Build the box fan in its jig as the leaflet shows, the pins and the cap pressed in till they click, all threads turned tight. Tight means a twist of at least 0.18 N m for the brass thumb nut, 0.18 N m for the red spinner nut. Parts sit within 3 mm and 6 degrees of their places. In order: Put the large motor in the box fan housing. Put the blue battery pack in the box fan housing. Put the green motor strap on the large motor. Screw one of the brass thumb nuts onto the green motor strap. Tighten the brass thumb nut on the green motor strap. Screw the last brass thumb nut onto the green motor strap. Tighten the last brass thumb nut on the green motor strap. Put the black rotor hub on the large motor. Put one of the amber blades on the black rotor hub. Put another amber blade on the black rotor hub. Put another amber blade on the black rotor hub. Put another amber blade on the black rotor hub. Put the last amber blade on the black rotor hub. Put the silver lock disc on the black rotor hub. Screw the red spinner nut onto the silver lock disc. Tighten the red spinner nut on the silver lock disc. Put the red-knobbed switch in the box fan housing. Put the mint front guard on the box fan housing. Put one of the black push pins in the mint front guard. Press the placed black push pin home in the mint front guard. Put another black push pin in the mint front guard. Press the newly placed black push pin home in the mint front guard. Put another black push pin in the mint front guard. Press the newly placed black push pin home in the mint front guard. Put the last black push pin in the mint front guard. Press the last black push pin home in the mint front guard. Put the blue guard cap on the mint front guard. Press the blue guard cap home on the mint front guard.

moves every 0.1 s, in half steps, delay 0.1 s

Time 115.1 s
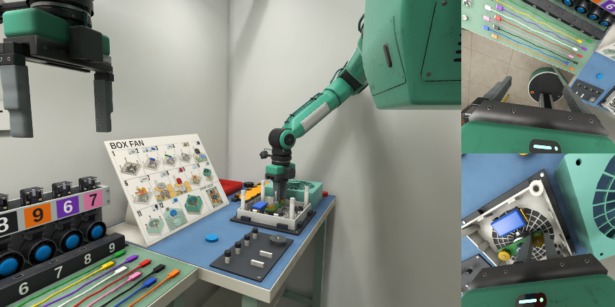C508 R539574487500600501579499561025e609465515 L444508339500600500530499595110e467472251

R500498497499618499500
R501498499500618500500
R501500499500618500500
R501500499500610500500
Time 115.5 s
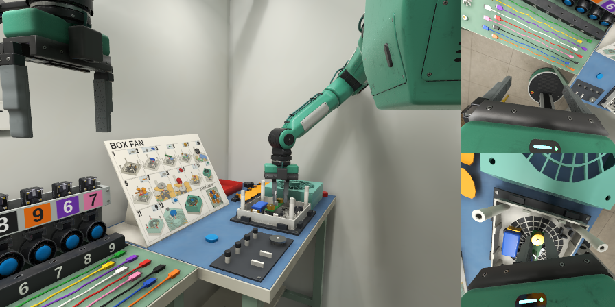C508 R539574487500600500599500483025e609465515 L444508339500600501530499595110e467472251

R503498497500572500500
R503498497500530500500
hold
hold
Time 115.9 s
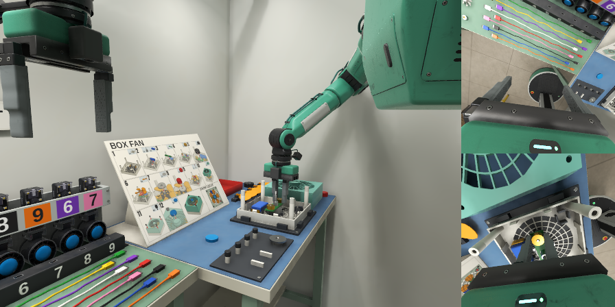C508 R538574487500600500577500437024e609466515 L444508339501600500530499595110e467472251

R503498497500518500500
R503498497499532499500
R503498497499528499500
hold
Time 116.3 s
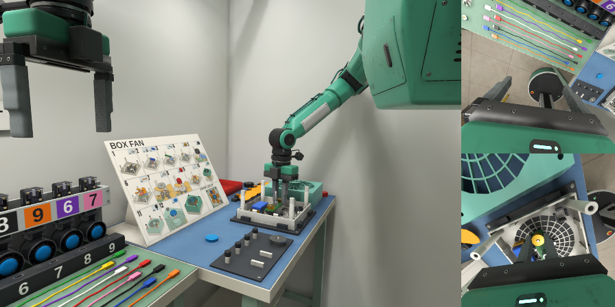C508 R538574487500600500570500428024e610466515 L444508339500600501530499595110e467472251

hold
hold
R503498497500502500510
hold
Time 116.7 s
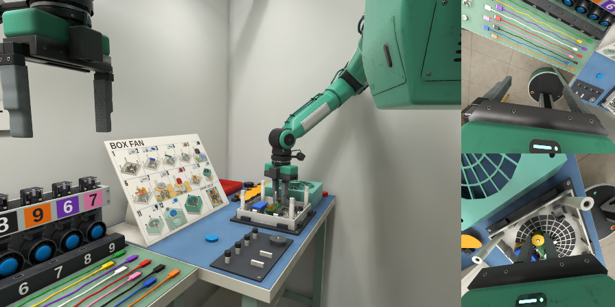C508 R538574487500600500566500425024e610466515 L444508339500600500530499595110e467472251

hold
R501500499
R501500499500474500500
R501498499500432500500
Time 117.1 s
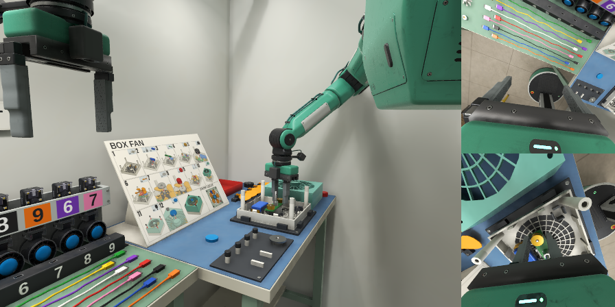C508 R539574487500600500566500425034e610466515 L444508339500600501530499595110e467472251

R500498497500398500500
R500500497501386501500
R501498499501386501500
R501498499500386500500
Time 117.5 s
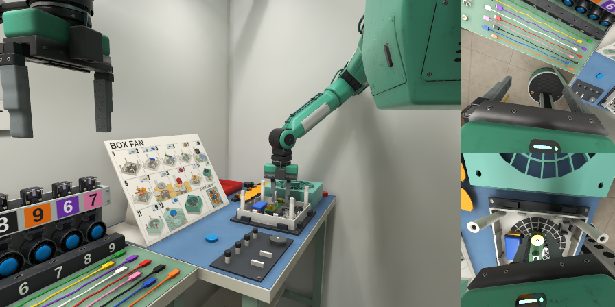C508 R539574487500600500599500487034e609466515 L444508339500600500530499595110e467472251

R500500500500386500500
R501500499499386501500
R502498496499386501500
R500498500501386501500
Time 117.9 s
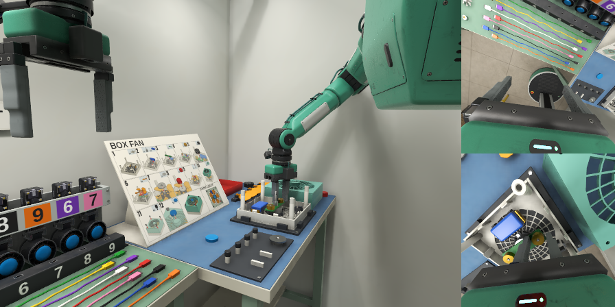C508 R539574487500600499578500562034e609465515 L444508339500600501530499595110e467472251

R500498500501410501466e491496502
R501498499500452500500
hold
hold
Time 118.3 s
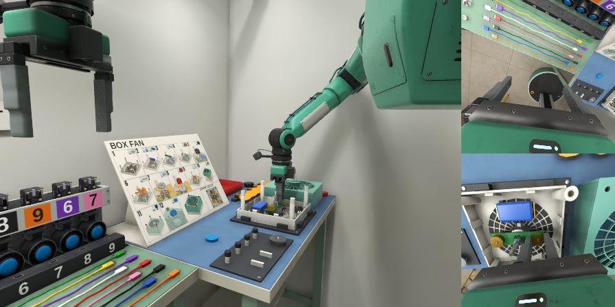C508 R539574487500600500537500593024e608464515 L444508339500600500530499595110e467472251

R502498496500522500500
R502498496500562500500
R502498496500594500500
R500498497500606500500
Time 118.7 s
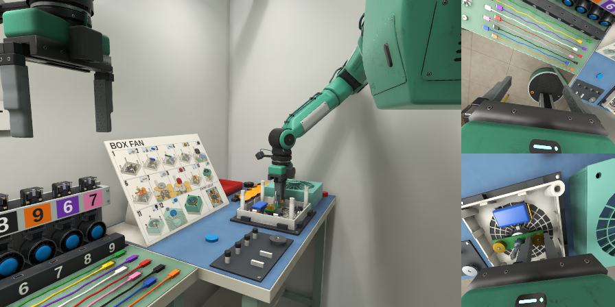C508 R539574487500600500561500579024e608465515 L444508339500600500530499595110e467472251

R500498497500608500500
R501498499500608500500
R501498499500608500500
R501500499500608500500
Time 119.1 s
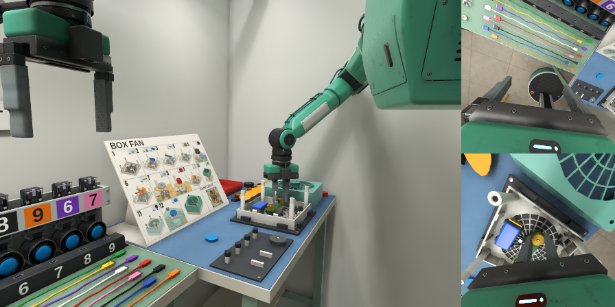C508 R539574487500600500599500517025e609465515 L444508339500600500530499595110e467472251

R501500499500608500500
R501498499500606500500
R503498497500584500500
R503498497500546500500
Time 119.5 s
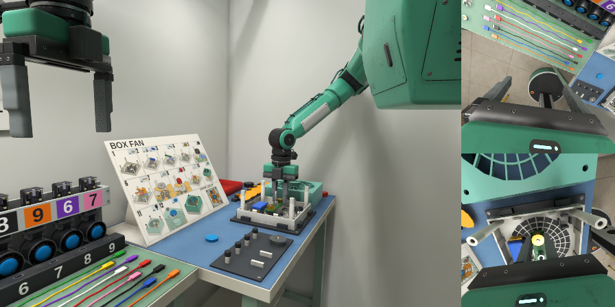C508 R538574487500600500584500446025e609466515 L444508339500600501530499595110e467472251

hold
hold
hold
R503498497499518499500
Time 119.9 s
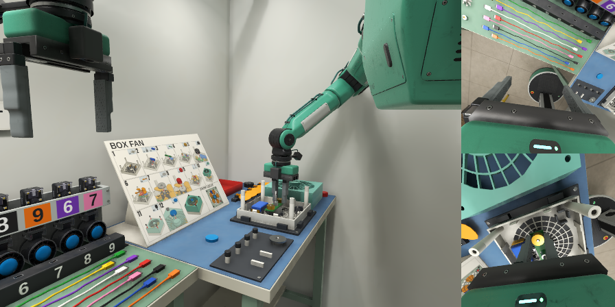C508 R538574487500600500577500436024e610466514 L444508339500600500530499595110e467472251

R503498497499532499500
R503498497500526500500
hold
R504498499500502500500
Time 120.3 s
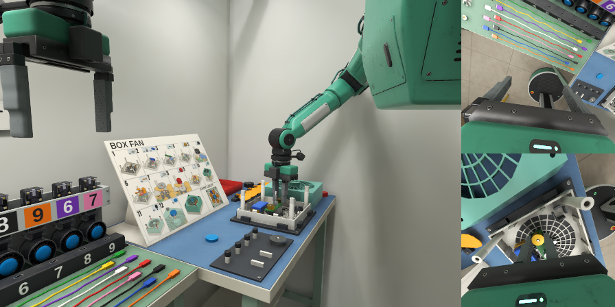C508 R538574487500600500566500425024e610466514 L444508339500600500530499595110e467472251

hold
R504500499500500500511
hold
R503498497
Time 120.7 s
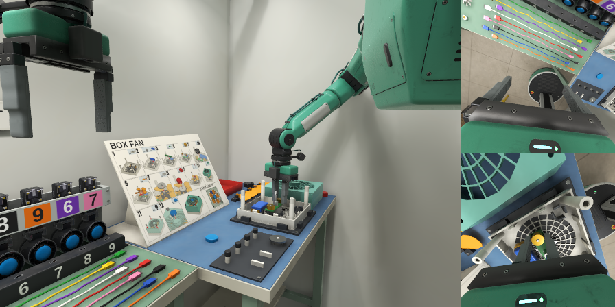C508 R539574487500600500565500424035e610466514 L444508339500600501530499595110e467472251

hold
hold
R501490499
R501478499
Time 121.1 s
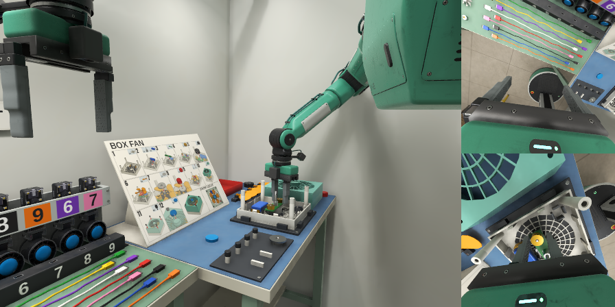C508 R539574487500600500566500425035e610466514 L444508339500600500530499595110e467472251

R501458504500498500500
R499442511501494499529
R494434529503488500500
R491440549504482502500
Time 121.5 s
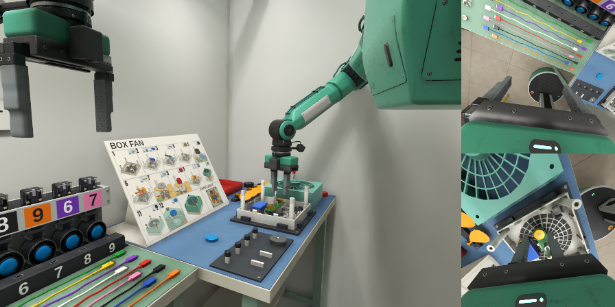C508 R538565489500600500568500427050e611461515 L444508339500600500530499595110e467472251

R487458574504472502500
R481476595507466502500
R478490609508460500500
R476494614510458502500
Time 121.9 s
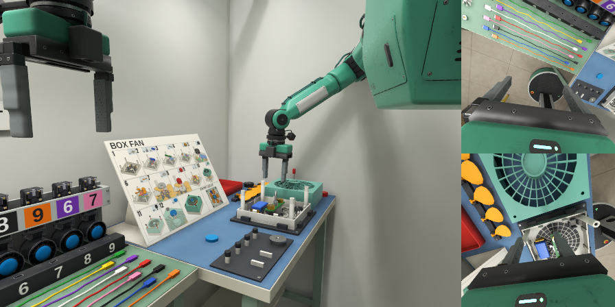C508 R535558505499600504581504442064e613453515 L444508339500600501530499595110e467472251

R476498616510456502500
R478498618511456501500
R476500616511456498500
R476502616511456498500
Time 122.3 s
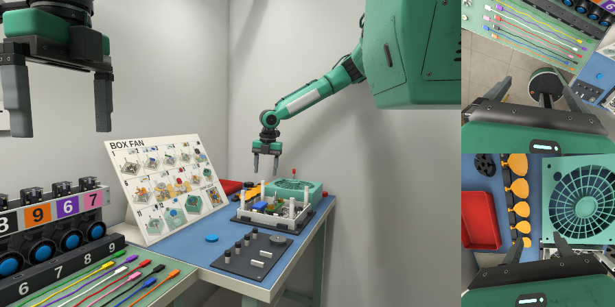C508 R530558530496599510595506470064e612455515 L444508339500600501530499595110e467472251

R476514616511456498500e464540503
R476526616513458499500e456546502
R473542616514458498500e446566498
R476556614513458496500
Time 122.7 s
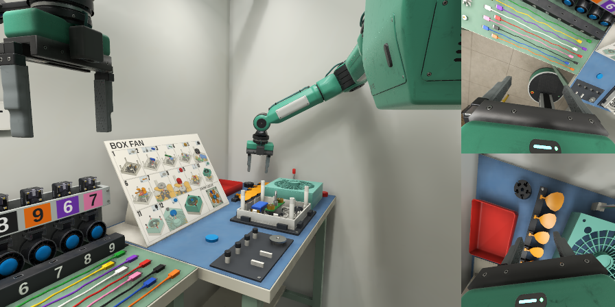C508 R525562555494599516600506501064e606463516 L444508339500600501530499595110e467472251

R477558605512460495500
R480552594512464495500
R487540569510472496500
R491524546509482498500
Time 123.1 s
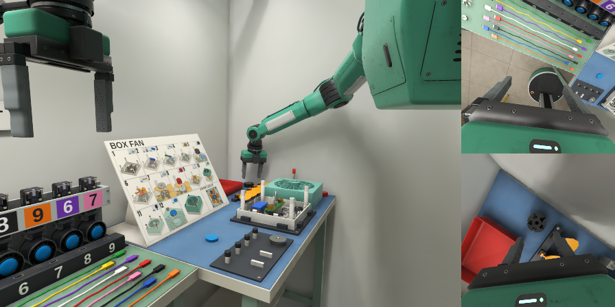C508 R521574576493598520596501528064e593478514 L444508340500600500530499595110e467472251

R493510525506490500500
R498504510
R501500501503498500500
hold
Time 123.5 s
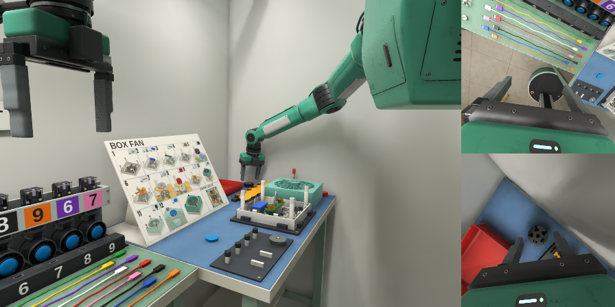C508 R519576581492597522594500534064e586483512 L444508339500600500530499595110e467472251

hold
hold
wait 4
R500502497
R499510499
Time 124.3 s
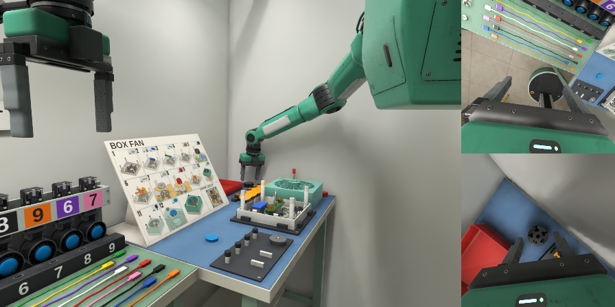C508 R519577582492597523594500534064e586483512 L444508339500600500530499595110e467472251

R499520499
R500526500
R499524499
R501516499
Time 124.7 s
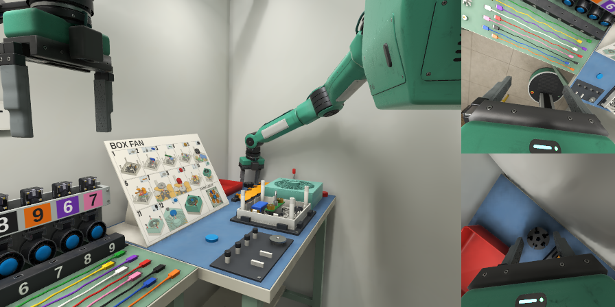C508 R519582582492597523594500534064e583486511 L444508339500600500530499595110e467472251

R501504499500500500500
hold
hold
hold
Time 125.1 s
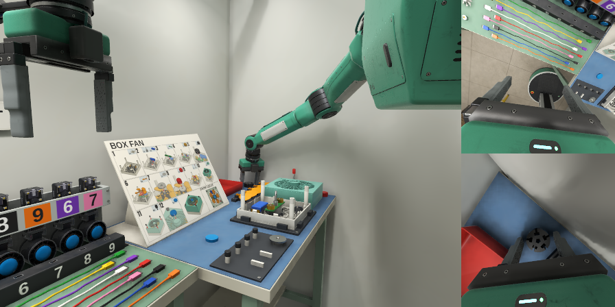C508 R519583582492597523594500534064e582488510 L444508339500600500530499595110e467472251

R502498496500500500460
R502498496500500500460
R502496496500500500460
R501496499500500500490
R501496499500500500490
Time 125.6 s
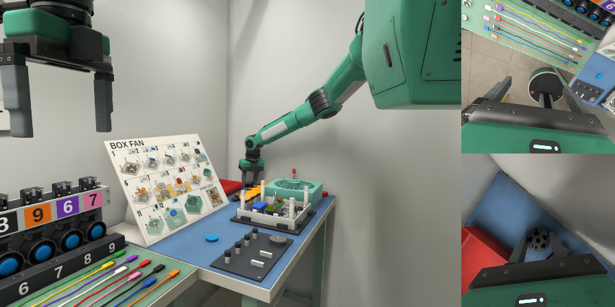C508 R519583582492597523594500534047e582488510 L444508339500600500530499595110e467472251

R500496497500500500490
hold
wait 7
R503486497
R503474494
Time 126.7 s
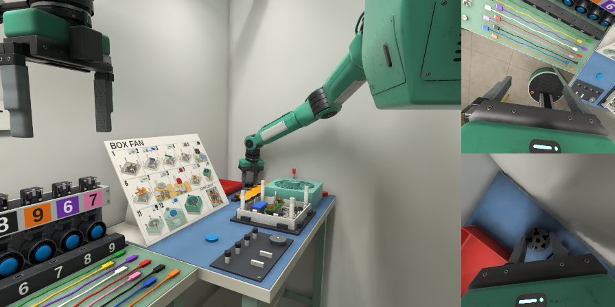C508 R519583582492597523594500534047e581488510 L444508339500600500530499595110e467472251

R505452485
R506434468500498500500
R511418444500494500500
R514414420499490501500
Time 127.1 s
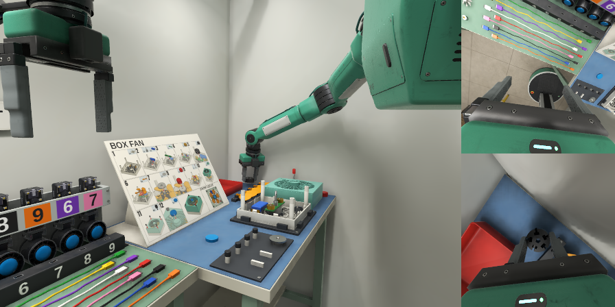C508 R519575579492597523594500535047e589481512 L444508340501600500530499595110e467472251

R517418397497488500500
R518430383497488500500
R517450376499486499500
R519470375499486499500
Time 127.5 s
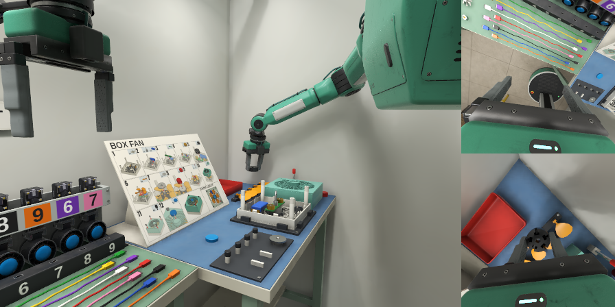C508 R522559560490597522591500542047e605465516 L444508339500600500530499595110e467472251

R520486374497486500500
R520494374497486500500
R519498372497486500500
R519500372500486500500
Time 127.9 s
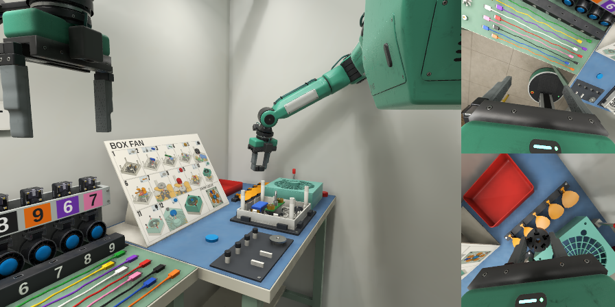C508 R525555535488597521586500551047e612454516 L444508339501600500530499595110e467472251

R519498375500486500500
R519498375499486501500
R519498375499486501500
R520500376500486500500
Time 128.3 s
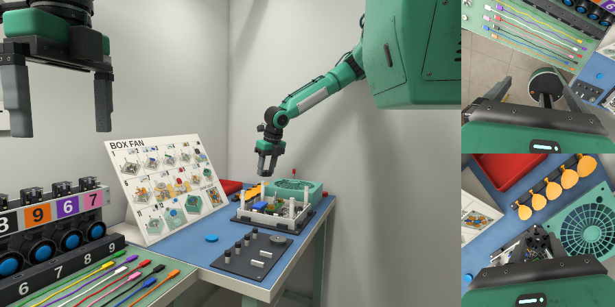C508 R529555509486597519581500559047e614452515 L444508339500600500530499595110e467472251

R517502385499488499500
R513506399499490499500
R512512421500492500500e482536501
R510514445500494500500
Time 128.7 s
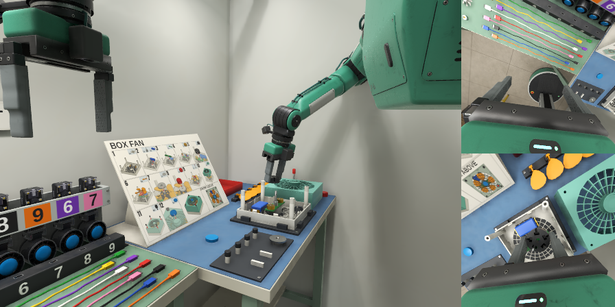C508 R532556486485597518575500566047e612458515 L444508339500600500530499595110e467472251

R504510469
R505506485500498500500
hold
hold
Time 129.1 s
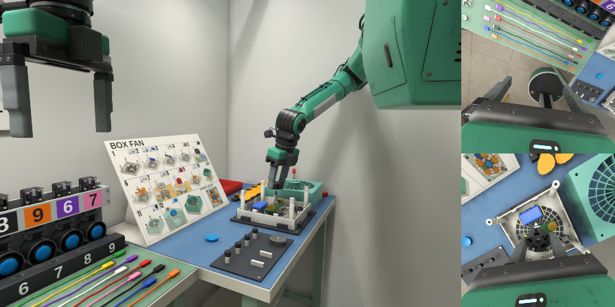C508 R533558478484597517573500568047e610462515 L444508339500600501530499595110e467472251

hold
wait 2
R500500500
hold
hold
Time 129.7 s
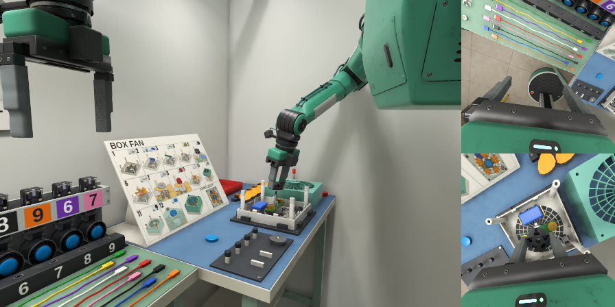C508 R533559478484597517573500568047e610462515 L444508339500600501530499595110e467472251

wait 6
R501506499
R503512500
R503514500
R501512499
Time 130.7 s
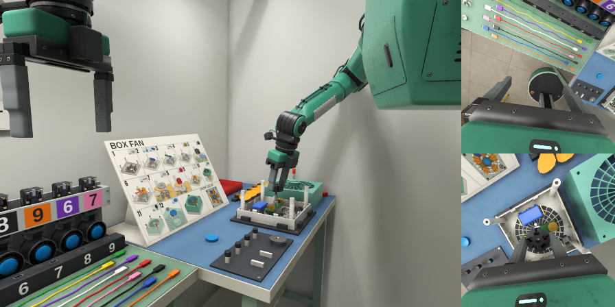C508 R533561478484597517573500568047e610463515 L444508339500600501530499595110e467472251

R501518499
R501524499
R501526499
R501526499
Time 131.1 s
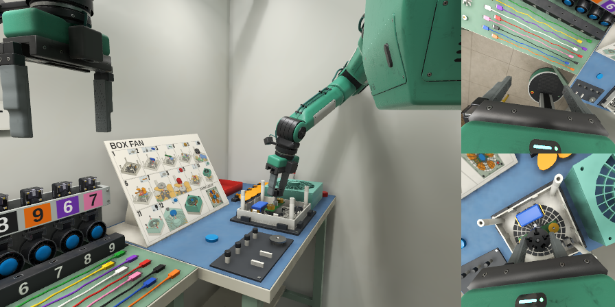C508 R533565478484597517573500568047e609466515 L444508339500600501530499595110e467472251

R501522499
R501518499
hold
R501502499
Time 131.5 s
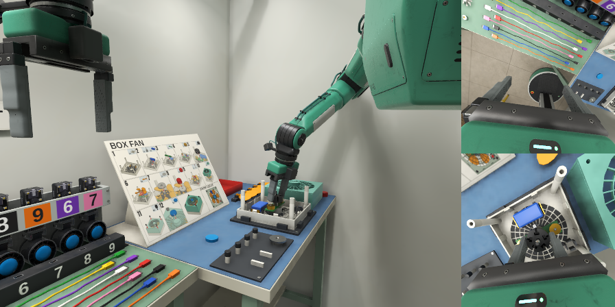C508 R533570478484597517573500568047e608469514 L444508339500600501530499595110e467472251

hold
hold
R501500499500498500510
hold
hold
